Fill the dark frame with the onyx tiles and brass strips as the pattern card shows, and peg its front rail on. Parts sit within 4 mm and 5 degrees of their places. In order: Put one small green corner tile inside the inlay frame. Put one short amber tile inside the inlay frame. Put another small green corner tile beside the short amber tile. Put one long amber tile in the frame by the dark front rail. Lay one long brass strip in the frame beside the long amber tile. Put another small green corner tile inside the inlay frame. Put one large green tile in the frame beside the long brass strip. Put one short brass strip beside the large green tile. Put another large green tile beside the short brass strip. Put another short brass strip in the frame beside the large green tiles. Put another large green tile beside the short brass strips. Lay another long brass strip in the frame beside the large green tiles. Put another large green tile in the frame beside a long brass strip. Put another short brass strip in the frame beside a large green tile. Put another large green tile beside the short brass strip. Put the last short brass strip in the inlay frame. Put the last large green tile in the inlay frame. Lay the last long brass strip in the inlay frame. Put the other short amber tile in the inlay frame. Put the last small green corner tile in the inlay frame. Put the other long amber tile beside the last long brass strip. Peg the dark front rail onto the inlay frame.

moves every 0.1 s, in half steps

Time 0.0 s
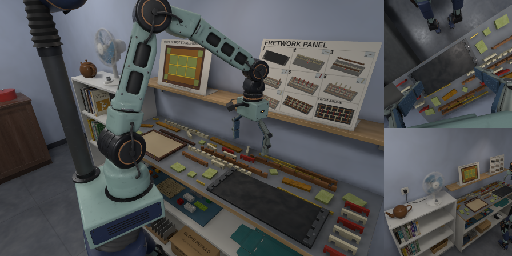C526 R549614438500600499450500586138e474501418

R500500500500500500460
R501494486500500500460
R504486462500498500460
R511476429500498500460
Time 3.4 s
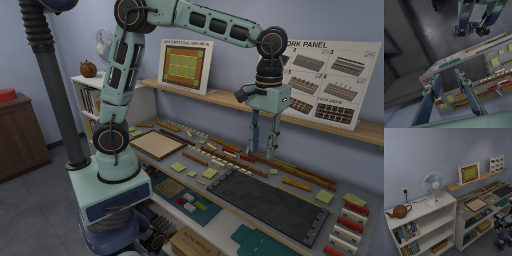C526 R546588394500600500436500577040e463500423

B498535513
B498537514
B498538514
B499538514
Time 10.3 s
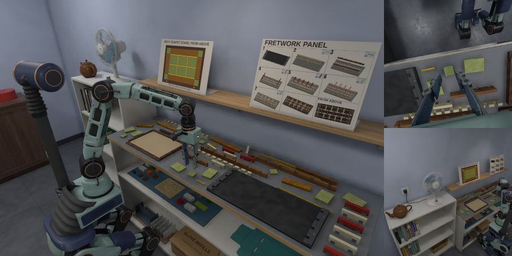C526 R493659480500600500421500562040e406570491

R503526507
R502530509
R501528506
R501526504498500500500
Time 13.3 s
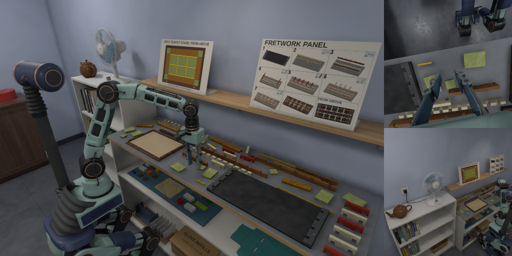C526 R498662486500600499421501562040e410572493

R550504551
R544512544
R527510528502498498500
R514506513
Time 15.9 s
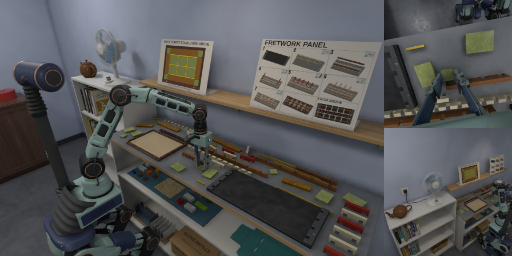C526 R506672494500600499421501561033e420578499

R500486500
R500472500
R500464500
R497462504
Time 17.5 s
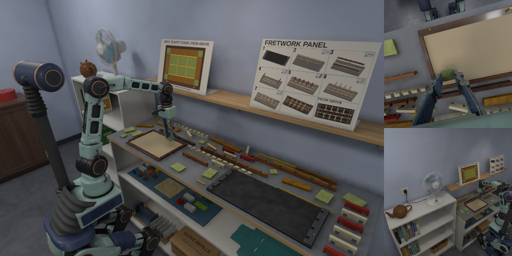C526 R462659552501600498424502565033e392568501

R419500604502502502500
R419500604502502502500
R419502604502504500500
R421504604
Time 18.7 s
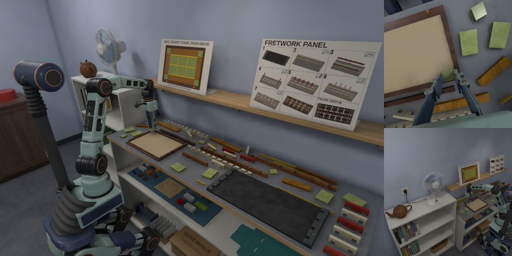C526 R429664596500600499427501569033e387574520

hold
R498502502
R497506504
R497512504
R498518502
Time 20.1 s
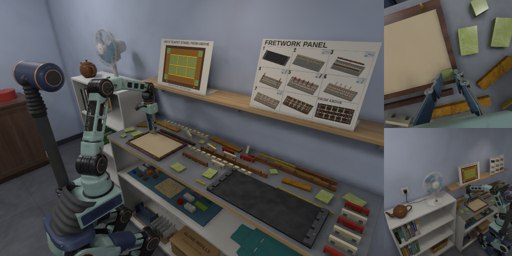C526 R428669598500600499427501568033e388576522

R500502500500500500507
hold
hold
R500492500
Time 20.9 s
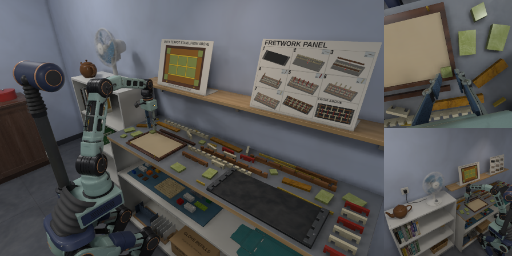C526 R427663600502600499420502560040e388575521

R480476537495430495500
R475488542495420495500e494514527
R475494542495416495500
R475498542493416494500
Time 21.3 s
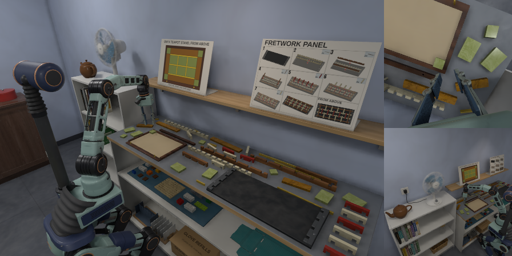C526 R422660608506600498400506506040e387578527

R475500542491418494500
R474500544491416494500
R475500542491416494500
R475500542489418494500
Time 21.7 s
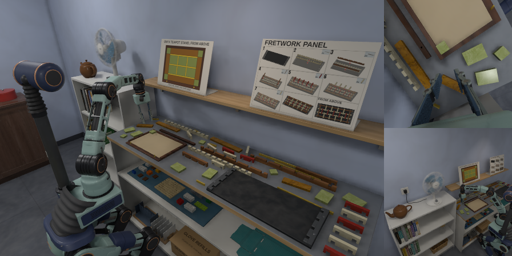C526 R417660617512599496417508445040e387583534

R475500542487418495500
R477506540487424495500
R480512535489434496500
R482516527493448496500
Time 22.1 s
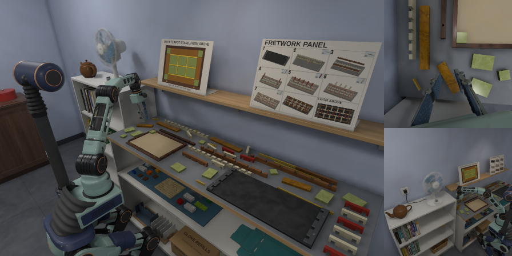C526 R411661626518598495461502408040e387590542

R488516518495464497500
R494510511496478499500
hold
hold
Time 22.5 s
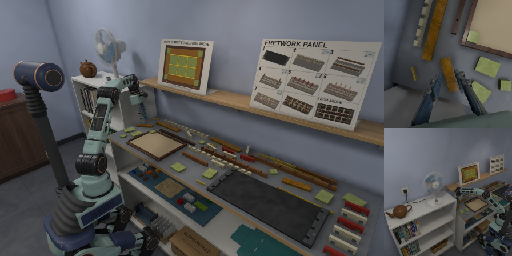C526 R410663629520598495479499402040e387592544

hold
R498516500502498500500
R496532499502496498500
R496534499500496498500
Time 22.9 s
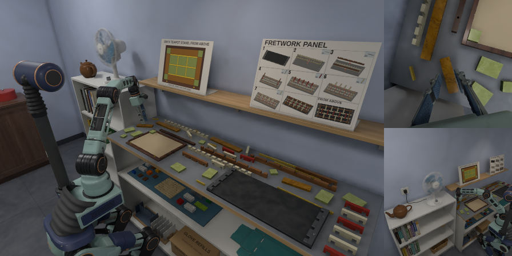C526 R409667629520598496480500402040e387591543

R498526500
R500518500
R500512500
R500506500
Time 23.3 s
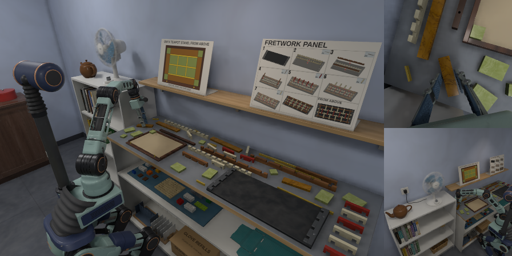C526 R409671629520598496481500402040e387591543

hold
R500500500500500500482
hold
hold
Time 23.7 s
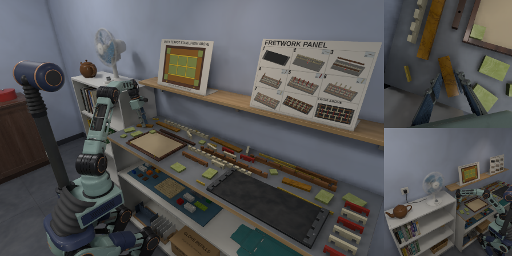C526 R409671629520598496481500402038e387591543

hold
hold
hold
hold
hold
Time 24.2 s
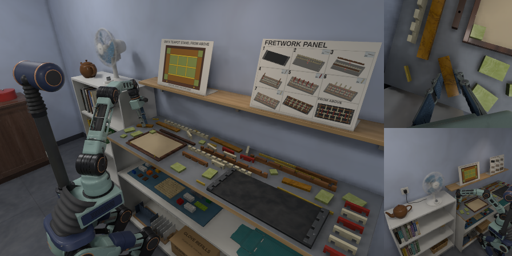C526 R409671629520598496481500402033e387591543

R500478500
R501454496500504500500
R501448486502518502500
R503454474503536505500
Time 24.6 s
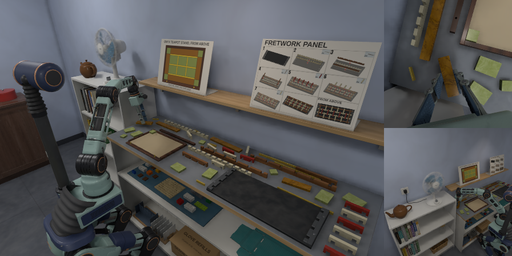C526 R409664627519598496475501403033e386590542

R507464458505554505500
R507472448505566505500
R508482444505570507500
R508490444503574507500
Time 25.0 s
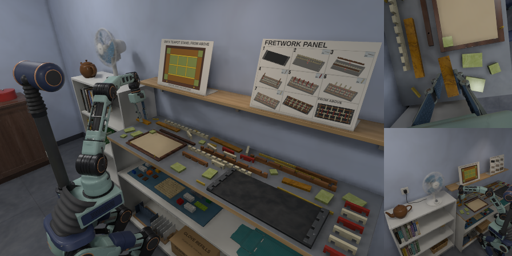C526 R410658617512599493434503425033e387583534

R508496444501574506500
R508500444499576506500
R508500444499576504500
R508500444497574504500
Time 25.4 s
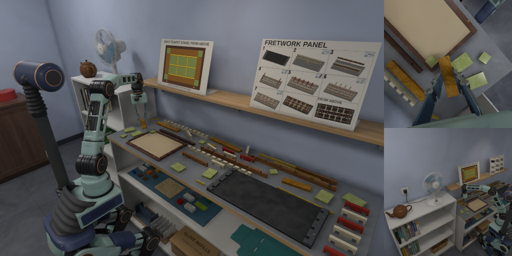C526 R412657605503599489404500474033e387578527

R508500444495574503500
R508502444493576503500
R508506444493574503500e493486476
R508512444491572502500
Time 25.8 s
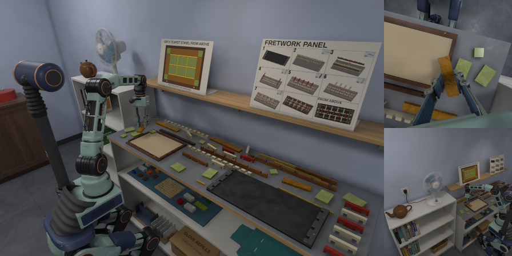C526 R414658592494599486405499530033e386574520

R506518452491562502500
R506522462494550501500
R504522472496538499500
R502514482498524500500
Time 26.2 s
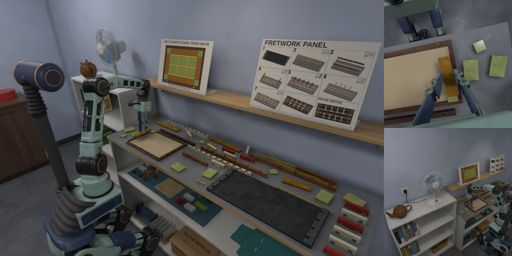C526 R415663584488598485424500565033e385572516

R502506490498512500500
hold
hold
hold
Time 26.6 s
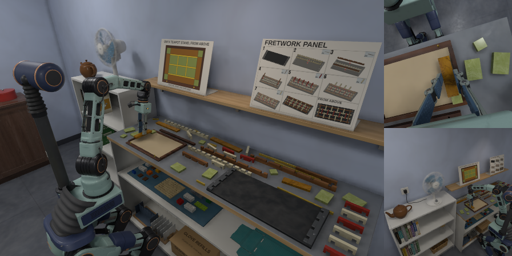C526 R415663582487598485428501569033e385572516

R498510500500498500500
R498520498
R498522498500498498500
R500516502
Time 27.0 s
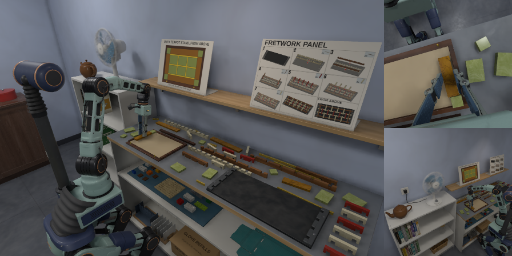C526 R415667582488598485427501568033e385572516

R498508508
R499504512
R500502508
R500504502502500500500
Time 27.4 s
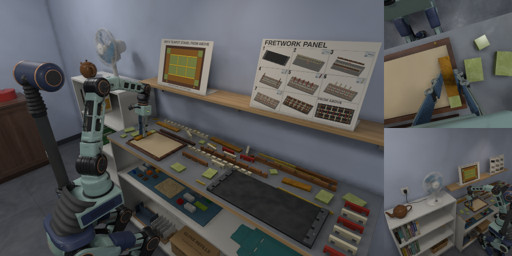C526 R415668584488598485427501568033e386573518

hold
hold
R500504500500500500510
R500504500500500500507
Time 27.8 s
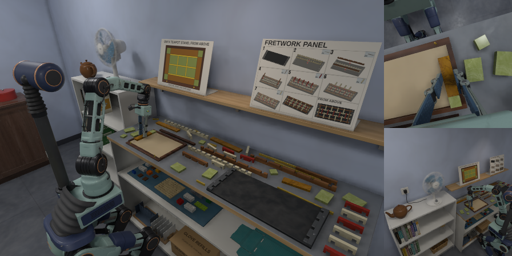C526 R415669584488598485427501568037e386573518

hold
hold
R500498500
R500486500
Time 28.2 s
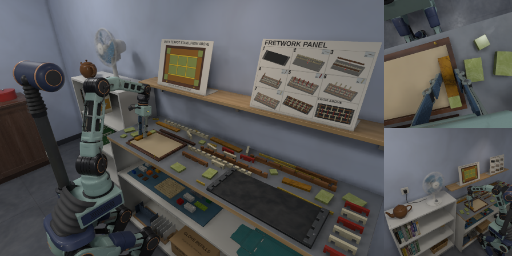C526 R415668584488598485427501568040e386573518

R496474501
R470466506505496497500
R438464512509490494500
R406472517512482490500
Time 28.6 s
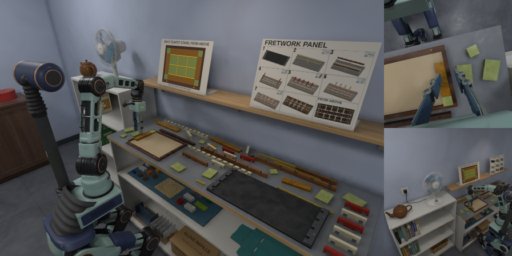C526 R405661586492599490423500564040e383571513

R395488523512480490500
R397504523512482490500
R414514519512484492500
R438516514509488496500
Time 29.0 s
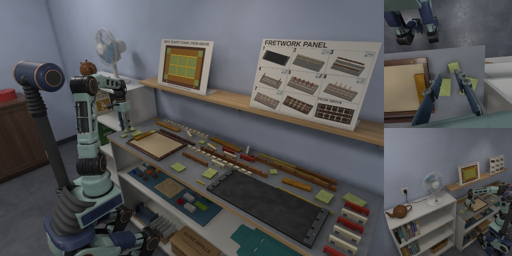C526 R386662590499600497416501554040e377568507

R459512510507492497500
R481506504
R494502501
hold
hold
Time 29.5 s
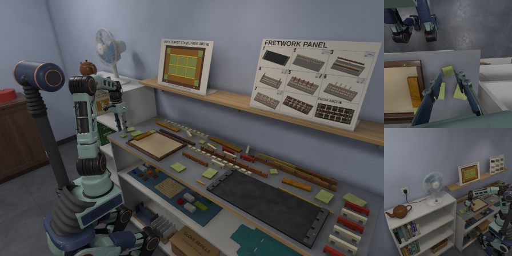C526 R381664591501600500414501551040e375568506

R498516500500498500500
R498530500
R498532500500498500500
R500528500
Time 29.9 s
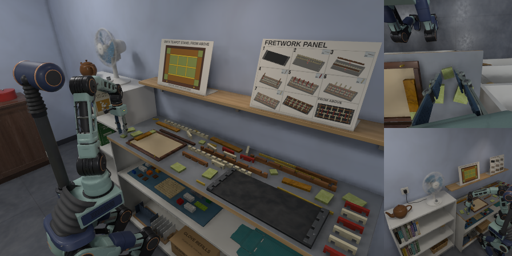C526 R380669591501600500413501550040e375569507

R500518500
R500512500
hold
R500502500
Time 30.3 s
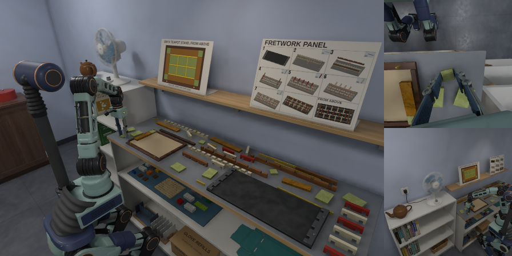C526 R380671591501600500413501550040e375569508

R500500500500500500482
hold
hold
hold
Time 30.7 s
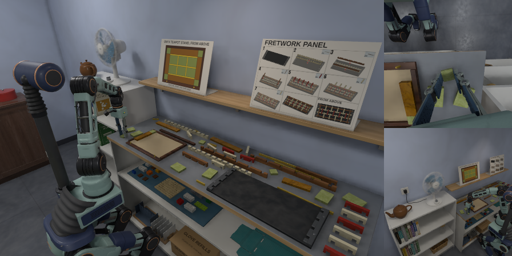C526 R380672591501600500413501550033e375569508

hold
hold
hold
hold
R500476500
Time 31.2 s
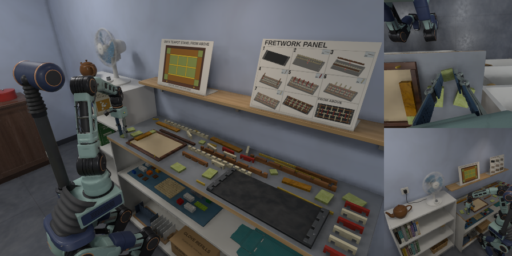C526 R380671591501600500413501550033e375569508

R498454502500502500500
R486452509500516500500
R471462521500530500500
R469482522500532500500
